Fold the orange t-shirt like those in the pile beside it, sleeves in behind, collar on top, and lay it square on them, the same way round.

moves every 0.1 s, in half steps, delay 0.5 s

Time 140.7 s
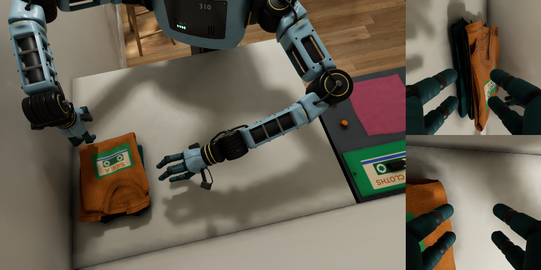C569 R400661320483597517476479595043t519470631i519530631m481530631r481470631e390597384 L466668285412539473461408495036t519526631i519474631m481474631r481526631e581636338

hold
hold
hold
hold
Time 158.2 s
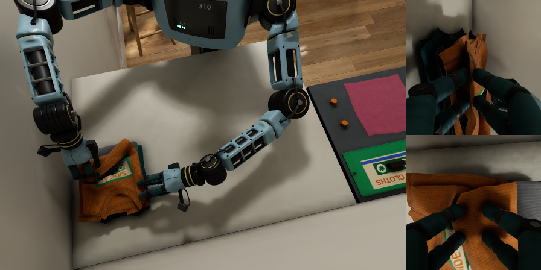C569 R407667288497593463477535591019t519483631i519518631m481518631r481482631e389604381 L449669274406526479475403494000t519505632i519489633m481490632r481506633e559653336

R505500479492500500500
R505498481
R506498485494500499500m500499500
R505498489
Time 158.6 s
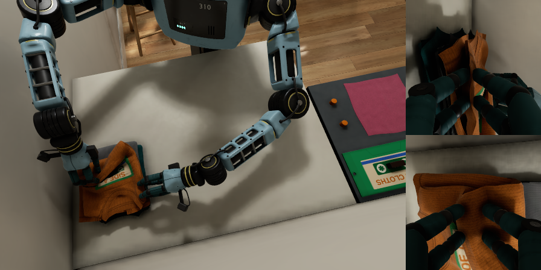C569 R408667283498592460478539589019t519483631i519518631m481518631r481482631e391605379 L449670274406526479475403494000t519505632i519489633m481490632r481506633e559653336

R502500492496500499500
R501500494
hold
hold
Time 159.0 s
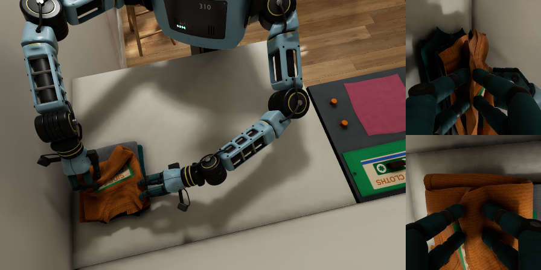C569 R408667279498589455478543587019t519483631i519518631m481518631r481482631e392606378 L449669274406526479475403494000t519505632i519489633m481490632r481506633e559653336

hold
hold
hold
hold
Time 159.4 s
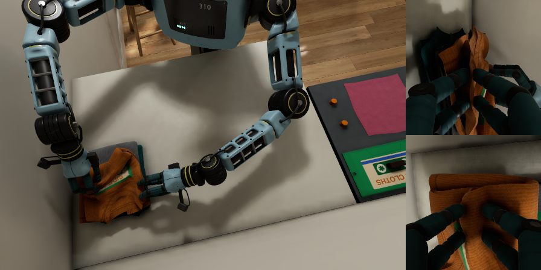C569 R409667277499589454478545587019t519483631i519518631m481518631r481482631e393607377 L449669274406526479475403494000t519505632i519489633m481490632r481506633e559653336

R500500502
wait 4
Ri500501500
hold
R501500504
R500500506
R500500510502500500500m500500499
R499500512504500501500
R498500516
R497500520506500501500i500499500
R496498524506500501500
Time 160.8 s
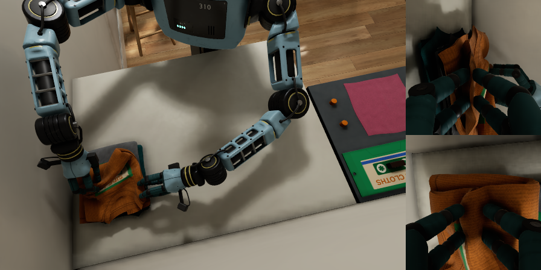C569 R409667277499589454478545587020t519483631i519518631m481518631r481482631e393607377 L449669274406526479475403494000t519505632i519489633m481490632r481506633e559653336

R496498524508500502500m500500501
R496498524508500502500e499492504
R496500524508500502500e499492504
R496500526508500502500e497494505
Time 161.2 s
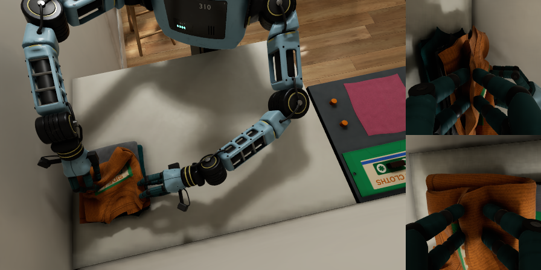C569 R409667278499589455478544587020t519483631i519518631m481517630r481482631e392607377 L449670274406526479475403494000t519505632i519489633m481490632r481506633e559653336

R496500526508500502500e497494505
R496500526508500502500
R496500524508500502500
R496500524
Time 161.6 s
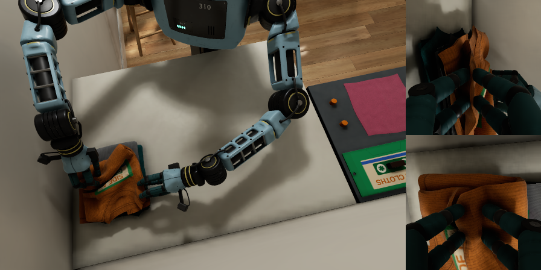C569 R408667281498591458478541588019t519483631i519517631m481517631r481482631e391606379 L449669274406526479475403494000t519505632i519489633m481490632r481506633e559653336

R496500526508500502500
R496500526508500502500
R496500526508500502500
R496500524508500502500
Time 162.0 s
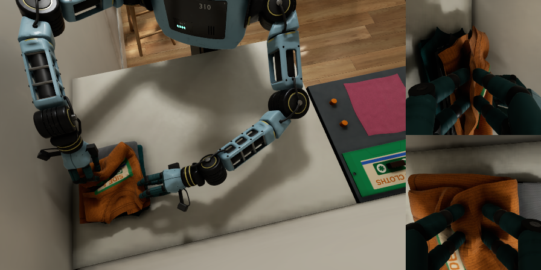C569 R407667285497592461477537590019t519483631i519517631m481517631r481482631e390604380 L449669274406526479475403494000t519505632i519489633m481490632r481506633e559653336

R496500524508500502500
R496500524510500502500
R496500526510500502500
R496500526510500502500
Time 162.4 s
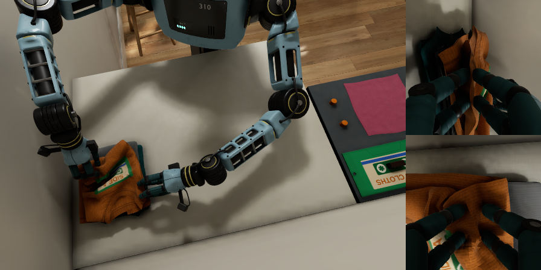C569 R406668289496594465477533592019t519483631i519517631m481517631r481482631e389603382 L449670274406526479475403494000t519505632i519489633m481490632r481506633e559653336

R496500526510500502500
R496500524510500502500
R496500524510500502500
R496500524510500502500
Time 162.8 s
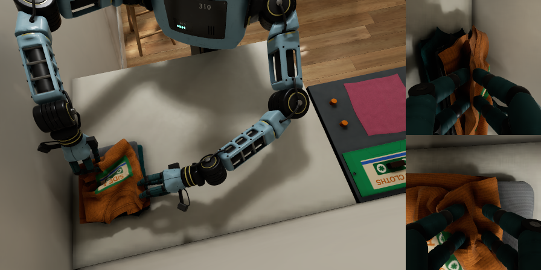C569 R405668292495595469477529593019t519483631i519517631m481517631r481482631e388603383 L449670274406526479475403494000t519505632i519489633m481490632r481506633e559653336

R496500524508500502500
R497500522508500502500
R497500520508500502500
R498500516
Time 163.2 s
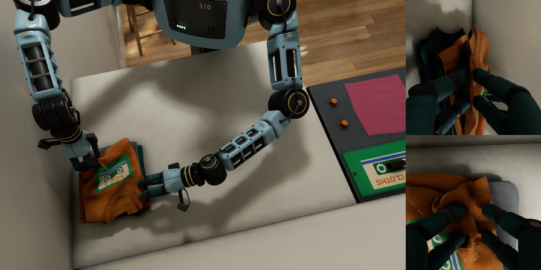C569 R404668296494596474476523594019t519483631i519517631m481517631r481482631e387602384 L449669274406526479475403494000t519505632i519489633m481490632r481506633e559653336

R499500512504500501500
hold
hold
hold
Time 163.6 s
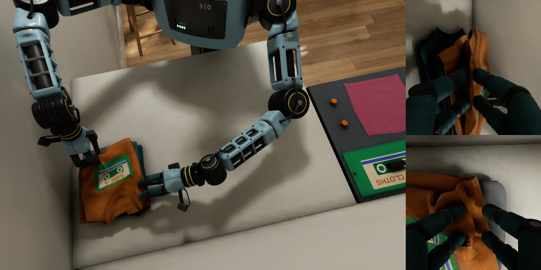C569 R404668300493597479476519595019t519483631i519517631m481517631r481482631e387602384 L449670274406526479475403494000t519505632i519489633m481490632r481506633e559653336

hold
hold
R501498502502500500500
R501498504504500501500
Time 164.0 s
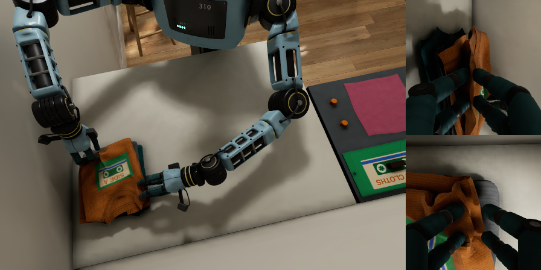C569 R403668302492598482476516596019t519483631i519517631m481517631r481482631e386601385 L449670274406526479475403494000t519505632i519489633m481490632r481506633e559653336

R500500506506500501500
R500500508506500501500
R501502511508500502500
R501502513510500502500
R501502513510500502500
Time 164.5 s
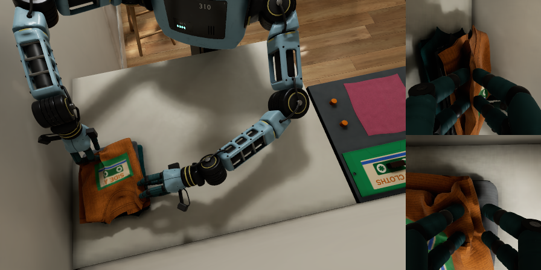C569 R403668302492598482476515596019t519483631i519517631m481517631r481482631e387601385 L449670274406526479475403494000t519505632i519489633m481490632r481506633e559653336

R501500515512500503500
R501500515512500503500
R501500515512500503500
R501502515512500503500
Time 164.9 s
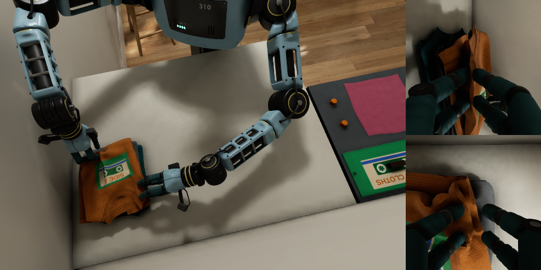C569 R403669303491599486476512596019t519483631i519517631m481517631r481482631e387601384 L449670274406526479475403494000t519505632i519489633m481490632r481506633e559653336

R500502516509500504500
R500502516509500504500
R500500516510500502500
R500500516510500502500
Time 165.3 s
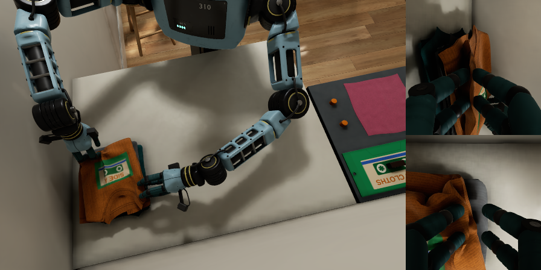C569 R403669305490599492476505597019t519483631i519517631m481517631r481482631e388601383 L449670274406526479475403494000t519505632i519489633m481490632r481506633e559653336

R500502516510500502500
R501502515508500502500
R499500512506500501500
R500500508504500501500
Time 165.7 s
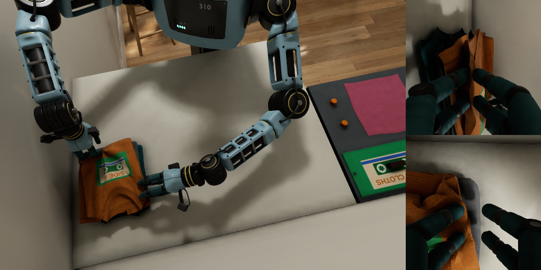C569 R403670307488599497476500597019t519483631i519517631m481517631r481482631e389601382 L449670274406526479475403494000t519505632i519489633m481490632r481506633e559653336

Rr500501500
hold
hold
hold
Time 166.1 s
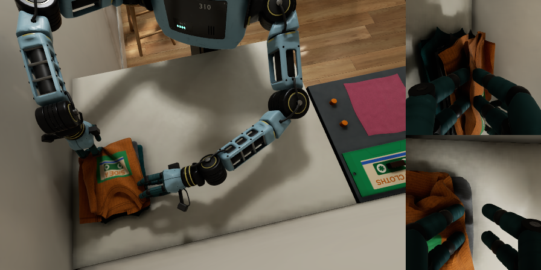C569 R403670310487599502476494597019t519483631i519517631m481517631r481482631e390601381 L449670274406526479475403494000t519505632i519489633m481490632r481506633e559653336

R502498500
R500498498502500500500
R501498494
R500498492504500501500r500502500
R501498488504500501500
R501498486506500501500r500501500
R499498485506500501500r500499500
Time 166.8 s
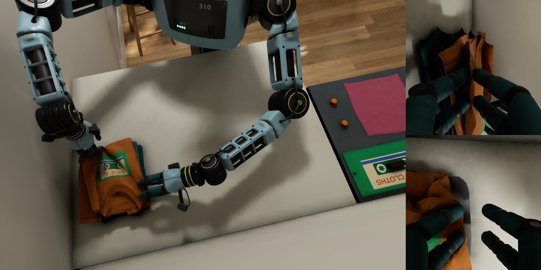C569 R403670310487599504476493597019t519483631i519517631m481517631r481482631e390601381 L449670274406526479475403494000t519505632i519489633m481490632r481506633e559653336

R499496485506500501500r500499500
R499496485505500503500
R499496487
R499496487505500503500
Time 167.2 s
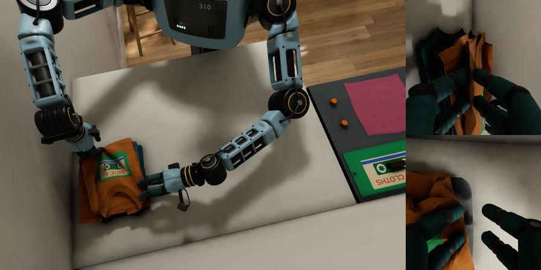C569 R403670309486599506476491597019t519483631i519517631m481517631r481483631e392602379 L449670274406526479475403494000t519505632i519489633m481490632r481506633e559653336

R499494487
R499492489504500501500
R499490489
R498486491
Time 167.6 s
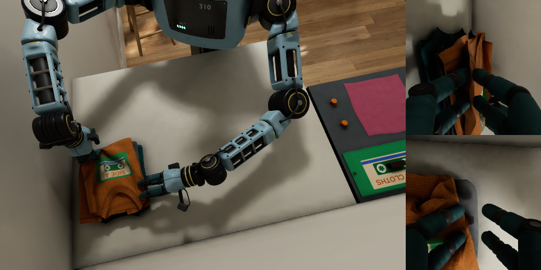C569 R402670306486599509476488596019t519483631i519517631m481517631r481482631e395603376 L449670274406526479475403494000t519505632i519489633m481490632r481506633e559653336

R500482494
R499480498496500499500
R500478500494500499500
R500476502492500498500
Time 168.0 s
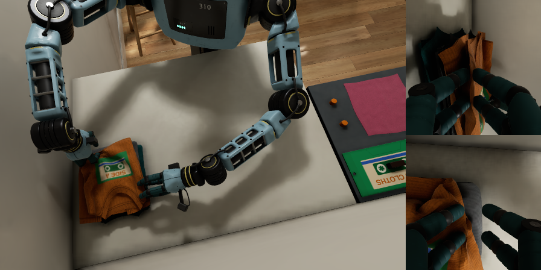C569 R402669304484598512476485596019t519483631i519517631m481517631r481482631e399605373 L449670274406526479475403494000t519505632i519489633m481490632r481506633e559653336

R499476504490500498500
R499474504488500497500
R501472504488500497500
R501470504488500497500
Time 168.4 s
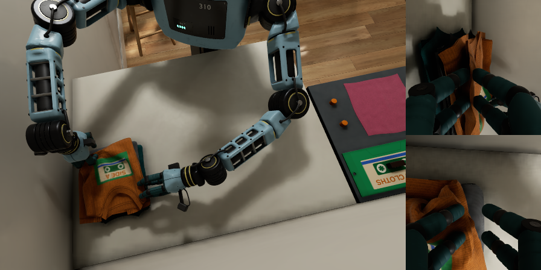C569 R402667302485598512476485596019t519483631i519517631m481517631r481482631e401605372 L449670274406526479475403494000t519505632i519489633m481490632r481506633e559653336

R501468504488500497500
R501470504490500498500
R501472504490500498500
R501476504492500498500
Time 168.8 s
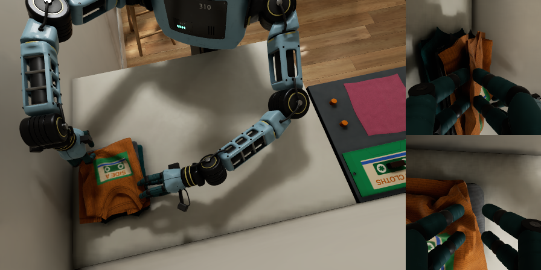C569 R402663302486599507476490596019t519483631i519517631m481517631r481482631e398602374 L449670274406526479475403494000t519505632i519489633m481490632r481506633e559653336

R499482504
R500488502
hold
hold
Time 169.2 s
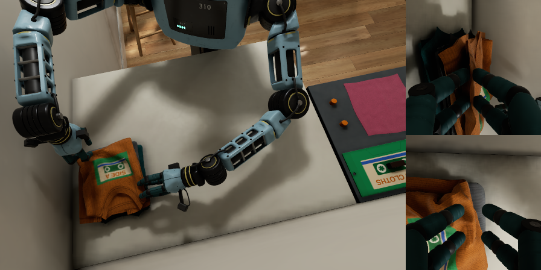C569 R402658302487599501476496597019t519483631i519517631m481517631r481482631e395600378 L449670274406526479475403494000t519505632i519489633m481490632r481506633e559653336

R501498502
hold
hold
hold
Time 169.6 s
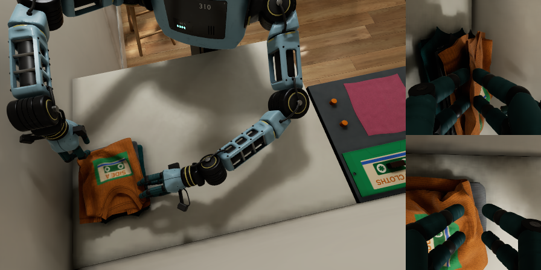C569 R402656302488599497476500597019t519483631i519517631m481517631r481482631e394598379 L449670274406526479475403494000t519505632i519489633m481490632r481506633e559653336

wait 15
R500500502500496502500
R500502502500492502500
R498504501501486504500e507498496
R496508501502480507500
R494508500504474507500
R494510500506472510500
R494510500506470510500
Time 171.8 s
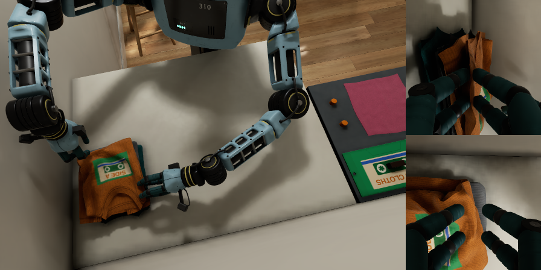C569 R402655302488599497475500597019t519483631i519517631m481517631r481482631e394598379 L449670274406526479475403494000t519505632i519489633m481490632r481506633e559653336

R494512500506470510500
R494512500506470510500
R494512500506470510500
R494510500504472509500
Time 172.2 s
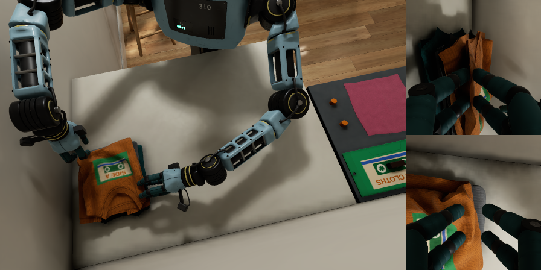C569 R401656302486599497468498595019t519483631i519517631m481517631r481482631e394598379 L449670274406526479475403494000t519505632i519489633m481490632r481506633e559653336

R494508500504472507500
R496506501504478507500
R498506501503482505500
hold
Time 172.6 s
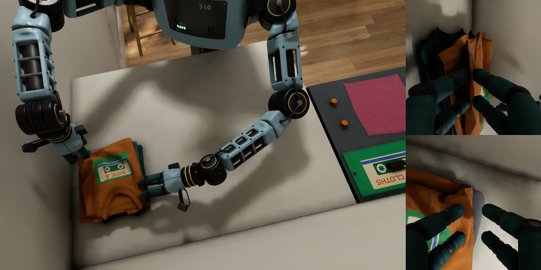C569 R400658302481598498453493588019t519483631i519517631m481517631r481482631e395598378 L449670274406526479475403494000t519505632i519489633m481490632r481506633e559653336

hold
hold
hold
R499500504
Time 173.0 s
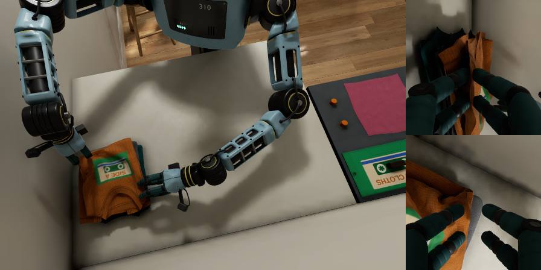C569 R398660302477597497439488579019t519483631i519517631m481517631r481482631e395599378 L449670274406526479475403494000t519505632i519489633m481490632r481506633e559653336

R499502504
R500506502
R501510502
R501514502
R501516502
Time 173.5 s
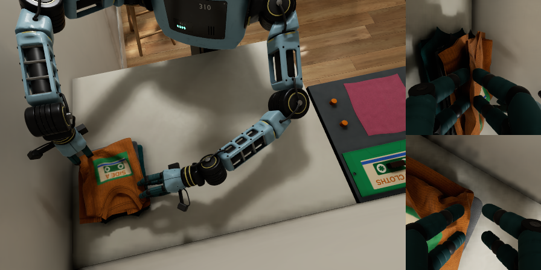C569 R398661301475597497436486575019t519483631i519517631m481517631r481482631e395599378 L449670274406526479475403494000t519505632i519489633m481490632r481506633e559653336

R499516504
R499514504
R499512504
R499512504
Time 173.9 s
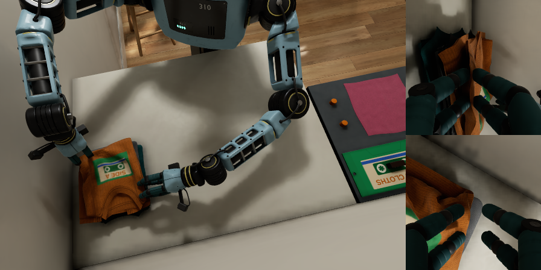C569 R398662301475597497436486576019t519483631i519517631m481517631r481482631e395599378 L449670274406526479475403494000t519505632i519489633m481490632r481506633e559653336

R499510504
R499508504502502500500
R498508508501504502500
R497506512501506502500
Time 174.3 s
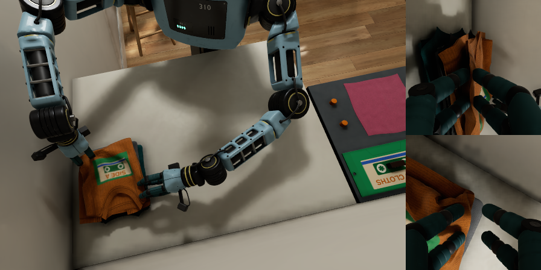C569 R398664302475597497436486576019t519483631i519517631m481517631r481482631e394600378 L449670274406526479475403494000t519505632i519489633m481490632r481506633e559653336

R496506516501506502500
R494504517502506500500
R494504517502506500500
R494504515500506500500
